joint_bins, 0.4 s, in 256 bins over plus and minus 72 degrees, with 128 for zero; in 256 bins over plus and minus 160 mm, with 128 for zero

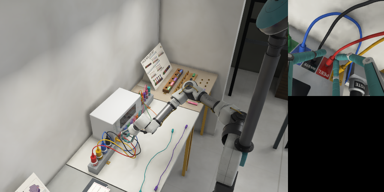R joints 92 33 -120 98 50 -55 -1, 729 -138 919, 52 -3 -86, 6 100 0, 19, tips 0 -33 199, 6 4 200, -7 4 200. Torso joints 427. Base. Camera 20 981 2341, 35 -70 -62, -90 -44 0

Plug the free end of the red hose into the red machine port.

128 128 128 128 128 128 128 25 128 128 128 128 128 128 129 127 128 128 128 128 128
